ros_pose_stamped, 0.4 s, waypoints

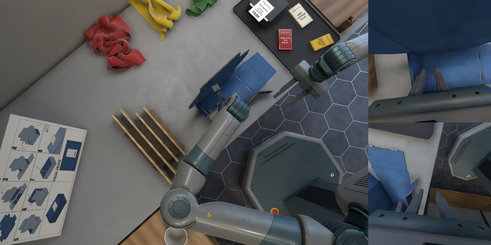R 458 36 825, -10 52 -85, -98 -20 -1, 42. L 566 271 777, 21 4 -98, 20 -98 0, 28. Base. Camera 492 464 1858, 9 -6 -99, -52 -85 0
right_pose: {position: {x: 0.4582, y: 0.0364, z: 0.8252}, orientation: {x: -0.745, y: 0.608, z: 0.209, w: 0.175}}
right_gripper: {position: 0.0422}
left_pose: {position: {x: 0.5660, y: 0.2714, z: 0.7767}, orientation: {x: -0.989, y: -0.100, z: -0.105, w: 0.010}}
left_gripper: {position: 0.0280}
base: {forward: 0.0000, left: 0.0000, turn_left: 0.000}

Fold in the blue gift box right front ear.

right_pose: {position: {x: 0.5215, y: 0.0428, z: 0.7991}, orientation: {x: -0.731, y: 0.600, z: 0.250, w: 0.205}}
left_pose: {position: {x: 0.5654, y: 0.2713, z: 0.7589}, orientation: {x: -0.990, y: -0.100, z: -0.103, w: 0.010}}
base: {forward: -0.0002, left: 0.0001, turn_left: 0.000}
